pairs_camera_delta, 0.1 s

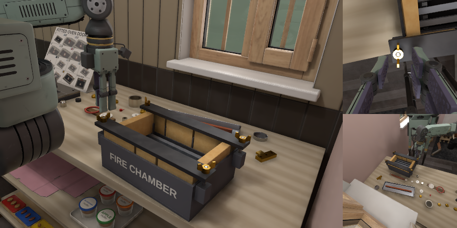R -184 -33 711, -6 91 40, 66 34 -67, 33. Base. Camera 463, 6 -91 -41

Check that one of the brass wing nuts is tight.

position x=-2 y=+11 z=+8 rotation rx=+0.4 ry=-1.1 rz=-0.3 | base forward=+0 left=+0 turn_left=+0.0
